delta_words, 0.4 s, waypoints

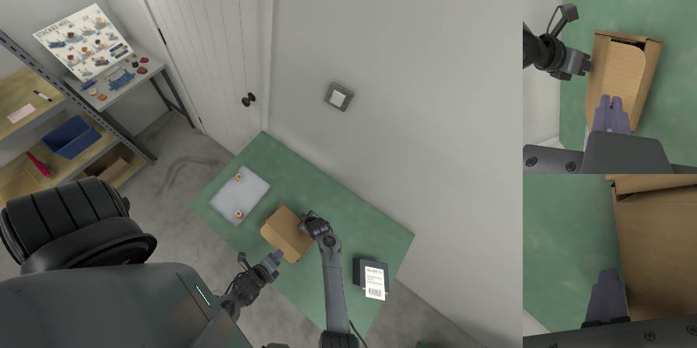R 206 938 162, -4 94 35, -66 24 -71, 0. L 68 809 1, 55 69 47, -47 72 -51, 2. Base. Camera 986, 0 92 39, 100 0 0

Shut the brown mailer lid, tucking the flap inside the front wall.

R up 1 near 1 tipaway 1 cw 1 tipright 1 L left 12 down 29 near 5 tipaway 6 cw 1 tipright 7 open 4 B500500500
